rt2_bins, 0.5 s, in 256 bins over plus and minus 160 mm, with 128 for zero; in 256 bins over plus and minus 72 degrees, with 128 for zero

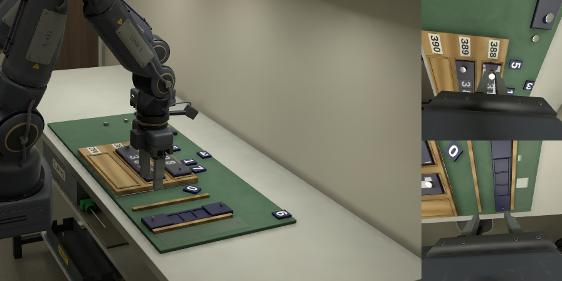R 349 -248 106, 0 0 -100, 2 -100 0, 57. L 496 77 78, 0 0 -100, 100 1 0, 14. Base. Camera -213 -1474 726, 46 81 -36, 88 -48 6

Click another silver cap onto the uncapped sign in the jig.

0 128 128 128 128 128 128 123 128 127 114 128 128 128 255 128 128 128
